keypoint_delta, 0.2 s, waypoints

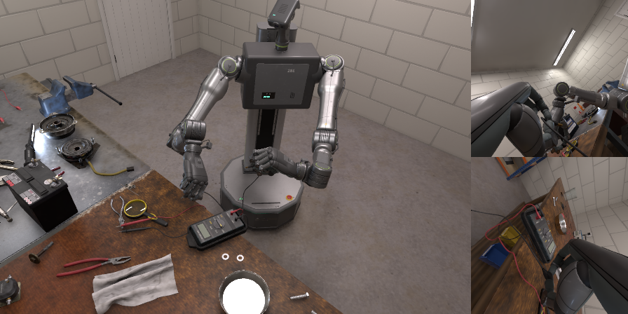R -146 887 771, -46 82 -33, 58 0 -81, 2, tips 20 41 128, 22 68 129, 8 54 75, -12 51 67, -26 49 61. L 84 792 842, -88 48 4, 47 87 -16, 0, tips 21 -44 128, 22 -63 130, 8 -54 74, -12 -51 67, -26 -50 60. Camera 1843, 3 66 75, 100 -4 0

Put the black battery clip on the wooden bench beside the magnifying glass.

R495535468503499495498499502t501506497i501495497m500500500r500500500l500500500 L500499500501505499497497501t501490495i502510495m500501501r500500500l500500500
